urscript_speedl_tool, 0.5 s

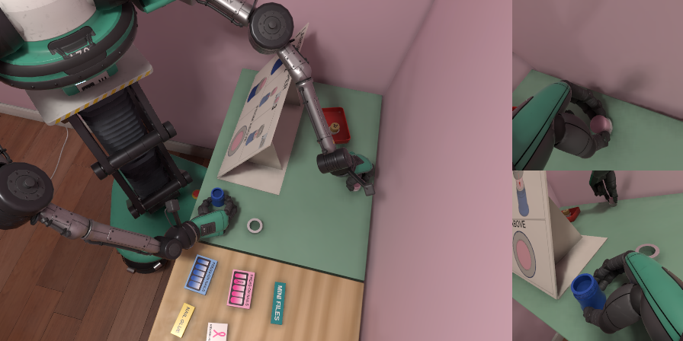R -94 921 375, 2 60 80, 100 0 -2, 31, tips 15 23 124, 24 69 125, 7 69 125, -10 43 56, -22 41 51. L 303 910 424, 9 99 -13, -79 -1 -61, 21, tips 15 -31 124, 23 -66 125, 7 -68 125, -10 -40 64, -21 -39 58. Base. Camera 939, 1 89 46, 100 -2 0

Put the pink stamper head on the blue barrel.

speedl(in_tool([0.000, 0.000, 0.000, 0.00, 0.00, 0.00]), a=5) # right
rq_move(213) # right
set_thumb([0.000, 0.000, 0.000]) # right
set_index([0.000, 0.000, 0.000]) # right
set_middle([0.000, 0.000, 0.000]) # right
set_ring([0.000, 0.000, 0.000]) # right
set_little([0.000, 0.000, 0.000]) # right
speedl(in_tool([0.011, 0.107, -0.102, -0.05, -0.03, 0.23]), a=5) # left
rq_move(238) # left
set_thumb([-0.001, 0.003, 0.001]) # left
set_index([0.000, 0.000, 0.000]) # left
set_middle([0.000, 0.000, 0.000]) # left
set_ring([0.000, 0.000, -0.006]) # left
set_little([0.001, -0.001, -0.005]) # left
set_base([0.000, 0.000, 0.000])
